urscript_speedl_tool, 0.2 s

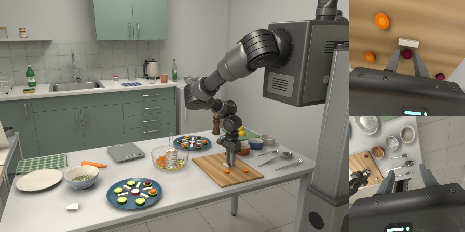R 590 293 1501, 0 100 0, 93 0 36, 60. L 287 631 1258, 0 100 0, -37 0 93, 34. Base. Camera 665, 0 29 96, 100 1 0

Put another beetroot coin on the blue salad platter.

speedl(in_tool([0.000, 0.000, 0.000, 0.00, 0.00, 0.00]), a=5) # right
rq_move(115) # right
speedl(in_tool([0.003, 0.000, 0.028, -0.02, 0.03, 0.00]), a=5) # left
rq_move(186) # left
set_base([0.000, 0.000, 0.00])
